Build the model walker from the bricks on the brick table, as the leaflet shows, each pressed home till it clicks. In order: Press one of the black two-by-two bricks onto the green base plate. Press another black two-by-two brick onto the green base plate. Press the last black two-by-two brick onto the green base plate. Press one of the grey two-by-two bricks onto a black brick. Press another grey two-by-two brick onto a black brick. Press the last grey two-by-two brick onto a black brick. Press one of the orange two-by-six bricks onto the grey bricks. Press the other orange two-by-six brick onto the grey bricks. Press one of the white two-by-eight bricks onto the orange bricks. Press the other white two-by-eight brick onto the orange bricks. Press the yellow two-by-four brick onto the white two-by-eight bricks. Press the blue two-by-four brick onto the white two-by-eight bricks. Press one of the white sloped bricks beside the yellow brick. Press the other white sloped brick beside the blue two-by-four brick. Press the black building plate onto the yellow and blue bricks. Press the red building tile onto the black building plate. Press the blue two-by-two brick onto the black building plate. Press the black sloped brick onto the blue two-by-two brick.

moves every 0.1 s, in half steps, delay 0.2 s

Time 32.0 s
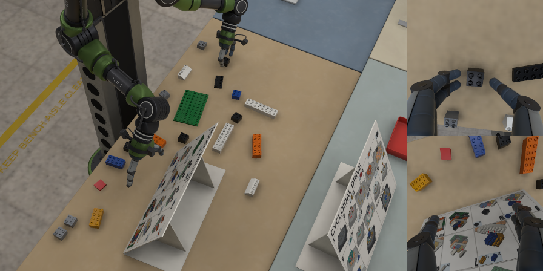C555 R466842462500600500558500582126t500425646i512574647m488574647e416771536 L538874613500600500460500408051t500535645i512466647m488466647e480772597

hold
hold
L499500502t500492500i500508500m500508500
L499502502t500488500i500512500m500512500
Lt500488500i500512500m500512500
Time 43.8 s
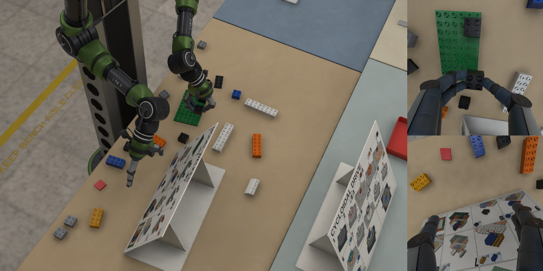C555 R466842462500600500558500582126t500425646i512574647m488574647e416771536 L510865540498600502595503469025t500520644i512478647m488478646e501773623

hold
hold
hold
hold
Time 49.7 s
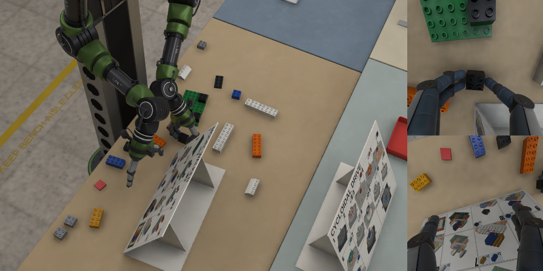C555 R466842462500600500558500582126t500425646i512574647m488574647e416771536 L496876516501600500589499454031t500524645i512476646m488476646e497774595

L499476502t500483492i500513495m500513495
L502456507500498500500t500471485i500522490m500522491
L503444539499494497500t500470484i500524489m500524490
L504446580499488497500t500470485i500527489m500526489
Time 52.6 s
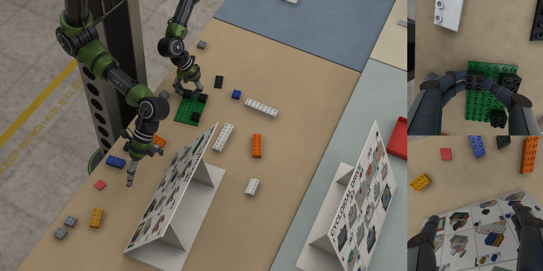C555 R466842462500600500558500582126t500425646i512574647m488574647e416771536 L500874567496600502596504471025t500520644i512478646m488478646e512769637

L500520500
L500522500
L500522500t500470486i500526490m500525490
L499520502
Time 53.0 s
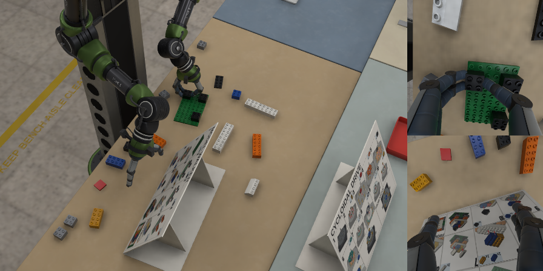C555 R466842462500600500558500582126t500425646i512574647m488574647e416771536 L500875567496600501596504471024t500520643i512478646m488478646e512769636

L499512502
L499506502
L499504502
hold
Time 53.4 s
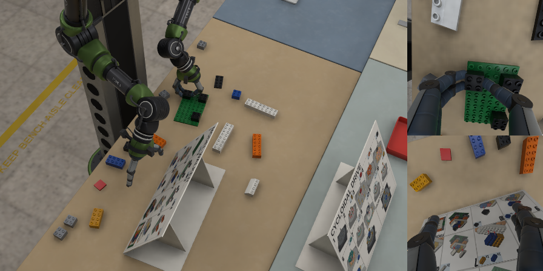C555 R466842462500600500558500582126t500425646i512574647m488574647e416771536 L500875567496600501596504471024t500520643i512478646m488478646e512769636

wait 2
L500508500501500503500
L500512500501500504500
L500516500
L500522500501500504500
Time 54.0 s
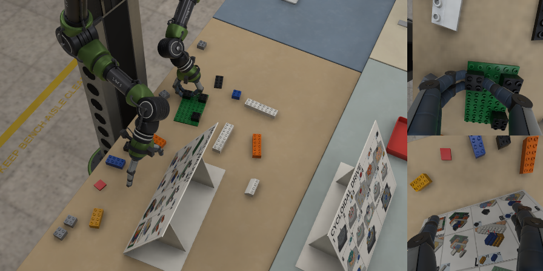C555 R466842462500600500558500582126t500425646i512574647m488574647e416771536 L500875567496600501596504471025t500520643i512478646m488478646e512769636

L499526502
L497530501
L497530501
L497528501
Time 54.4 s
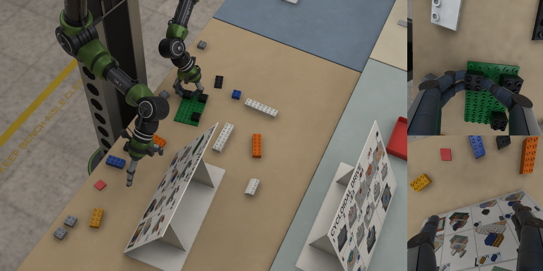C555 R465842462500600500558500582126t500425646i512574647m488574647e416771536 L500875567495600501596505471024t500519642i512477646m488477646e511769636

L497518501
L497508501
L497506501
L497506501
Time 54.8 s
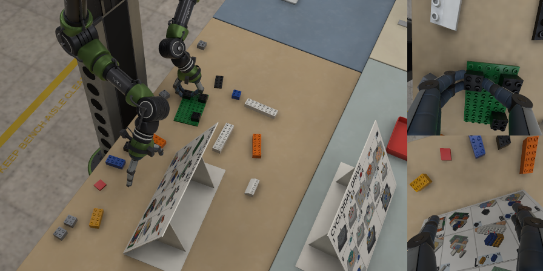C555 R466842462500600500558500582126t500425646i512574647m488574647e416771536 L500875567495600501596506471024t500518642i512477646m488477646e511769636

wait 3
L497504501t500485495i500514496m500514496
L497498501t500499500i500501500m500501500
L497490501t500501500i500499500m500499500
L497480501t500502500i500497500m500497500
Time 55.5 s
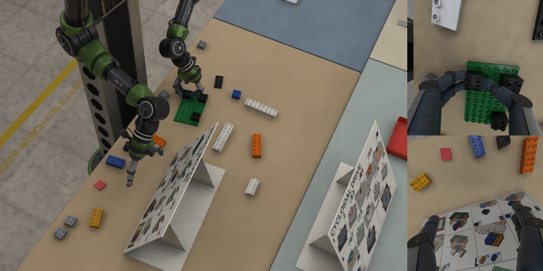C555 R466842462500600500558500582126t500425646i512574647m488574647e416771536 L500875567494600502596506471025t500519643i512477647m488477646e511769637

L500472500t500503500i500497500m500497500
L500468500t500506501i500495500m500496500
L499470502t500507502
L499470502t500506502
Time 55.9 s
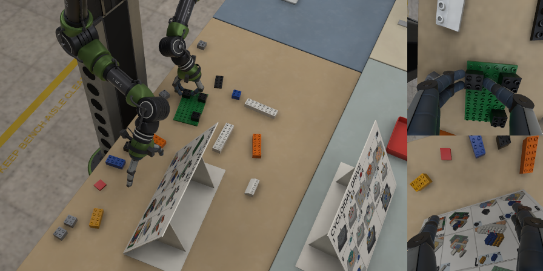C555 R466842462500600500558500582126t500425646i512574647m488574647e416771536 L500873567493600502596507471031t500522643i512474647m488474647e512768638

Lt500504501
L500488500m500499500
Lt500502500
hold
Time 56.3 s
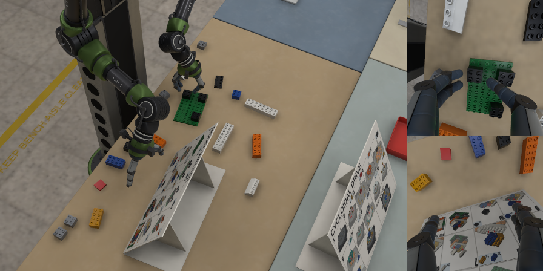C555 R466842462500600500558500582126t500425646i512574647m488574647e416771536 L500868567493600502596507471042t500529645i512470647m488471647e513767640

hold
L497504501499500491500t500496501i500505500m500504500
L496508501496500486500i500506500m500505500
L496512501496500486500t500495500i500506500m500505500
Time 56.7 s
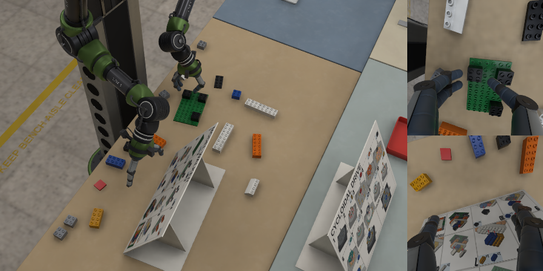C555 R466842462500600500558500582126t500425646i512574647m488574647e416771536 L500867567493600502596507471044t500531645i512470647m488470647e513767641

L496516501t500494500i500506500m500505500
L498520499t500494500i500506500m500505500
L498522499t500494500i500506500m500505500
L500522500t500494500i500506500m500505500
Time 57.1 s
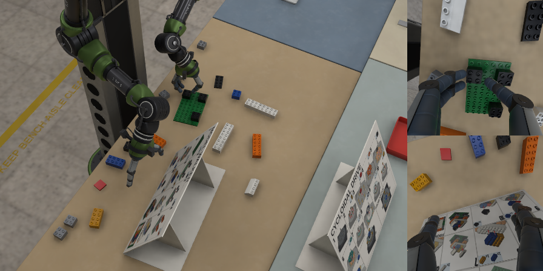C555 R466842462500600500558500582126t500425646i512574647m488574647e416771536 L499870567500600500596500472030t500524646i512477647m488476647e515768637

L499518502t500494500i500506500m500505500
L499514502t500494500i500501500m500505500
L502512501t500499500m500505500
L502502501m500506500
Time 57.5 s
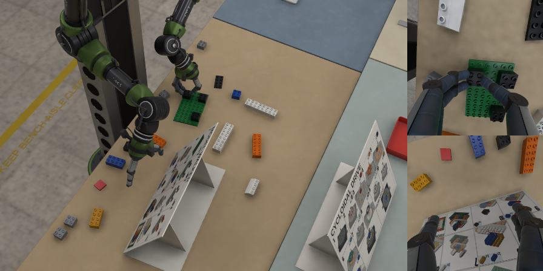C555 R466842462500600500558500582126t500425646i512574647m488574647e416771536 L499872567500600500596500471020t500519646i512482647m488481647e515769636

L502490501
L502478501t500499499m500506499
L502470501m500508499
L500474500t500492497i500505498m500505498
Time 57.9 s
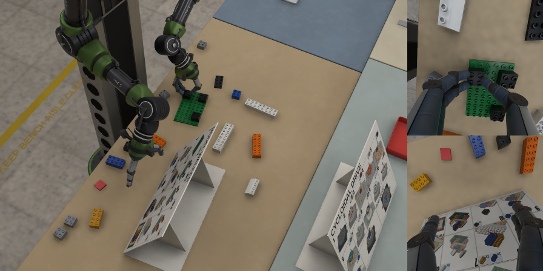C555 R466842462500600500558500582126t500425646i512574647m488574647e416771536 L499871567500600500596500471018t500519646i512482647m488484647e515769636

Lt500491497i500506498m500504498
Lt500498500i500503500m500503500
Lt500499502i500502501m500502501
Lt500499502i500502501m500502501
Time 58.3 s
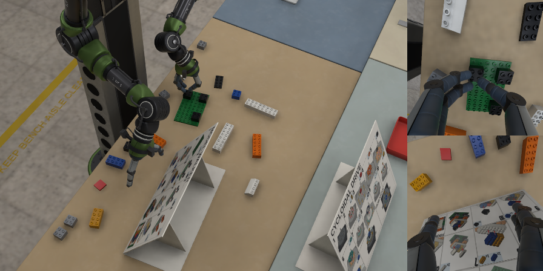C555 R466842462500600500558500582126t500425646i512574647m488574647e416771536 L499868567500600500596500471006t500511643i512486645m488491645e516768638

Lt500497501i500504501m500504501
Lt500495500i500505500m500504500
R499500502t500503500i500497500m500497500 L499498502t500495500i500505500
R492506518499500502500t500512500i500489500m500489500 L502484505501492503500t500495500i500506500
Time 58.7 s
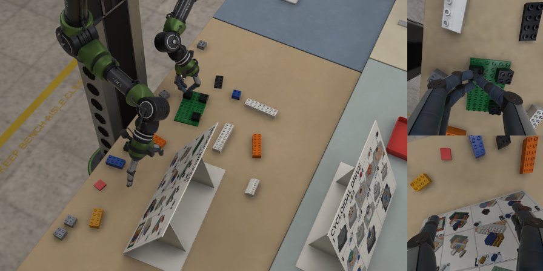C555 R466842462500600500558500582126t500425646i512574647m488574647e416771536 L499868567500600500596500471002t500510646i512489647m488493647e516768638

R484512539496500505500i500488500m500488500 L507472511504480506500t500498499i500503499
R473524567493498508500t500511499i500489499m500489499 L516474522509454510500t500486493i500511495m500511495
R465532589490496511500t500511499i500490499m500490499 L524486536514430515500t500476485i500519490m500520490
R456542610490490509500t500511500i500489500m500489500 L533496552518408517500t500471480i500523487m500525486
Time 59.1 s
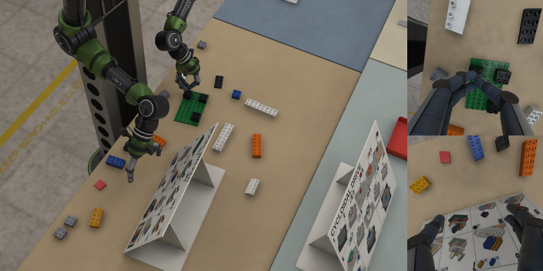C555 R465843465499600499558501582109t500436646i512562647m488562647e414770537 L500865568498600501597502477000t500506645i512494646m488495647e515767639

R450546620492484506500t500512500i500488500m500488500 L537500559521398518500t500474481i500521488m500523486
R446552621496480501500t500513500i500487500m500487500 L538500562523400514500t500478484i500518489m500520487
R443554616501476498500t500512500i500488500m500488500 L535502559521406512500t500481487i500516491m500517490
R446552606506474494500t500512500i500488500m500488500 L534504556521414507500t500479485i500518490m500519489
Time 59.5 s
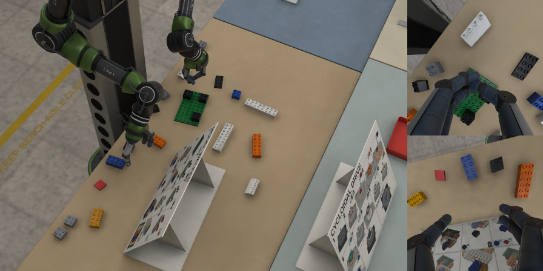C555 R458849483494600493553509584082t500450645i512549647m488549647e399766535 L505864576486599507596511527000t500498641i512499644m488501644e505767643

R452544598511474491500t500505500i500496500m500496500 L530504553519422507500
R461542577513478492500t500501500 L525504549518432504500t500480486i500517490m500518489
R470542557515482494500t500503500i500498500m500498500 L522504541515442505500t500481487i500516491m500516490
R481542536t500516497i500488498m500488498 L514504532514456503500
